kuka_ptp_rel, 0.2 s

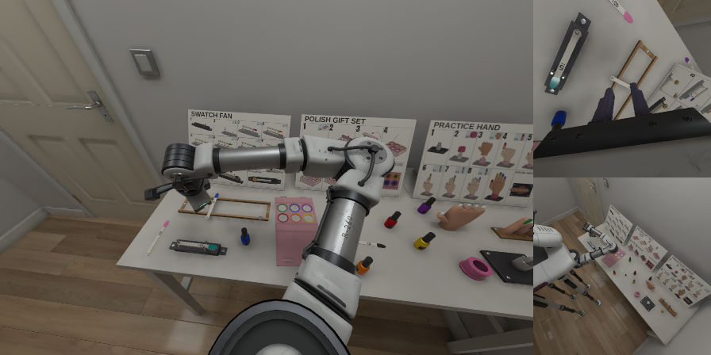R joints 28 104 -79 131 -92 79 -34, 574 281 119, 29 25 -92, 59 72 38, 29. Torso joints 526. Base. Camera 253 13 545, 73 11 -67, 15 -99 0

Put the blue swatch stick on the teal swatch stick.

PTP_REL {A1 -0.72, A2 0.10, A3 -1.04, A4 -4.37, A5 1.72, A6 0.46, A7 -15.58}
